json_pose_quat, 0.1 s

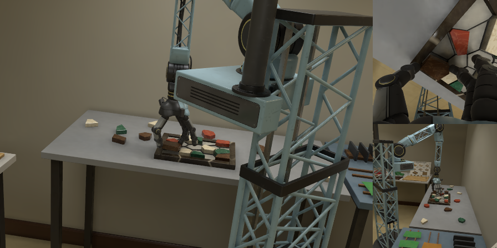R 512 -81 62, -2 2 -100, -17 -99 -2, 71, tips 0 -48 176, 30 95 176, 0 46 178, -30 95 176. Base. Camera -647 968 681, 68 -66 -33, -67 -74 11
{"arm": {"position": [0.512, -0.081, 0.062], "rotation": [0.009, -0.996, 0.085, 0.011], "gripper": 0.071, "thumb": [0.000, -0.048, 0.176], "index": [0.030, 0.095, 0.176], "middle": [0.000, 0.046, 0.178], "ring": [-0.030, 0.095, 0.176]}, "base": [0.000, 0.000, 0.000]}

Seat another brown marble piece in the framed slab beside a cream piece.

{"arm": {"position": [0.511, -0.081, 0.053], "gripper": 0.056, "thumb": [0.000, -0.040, 0.175], "middle": [0.000, 0.033, 0.176], "ring": [-0.030, 0.094, 0.176]}}
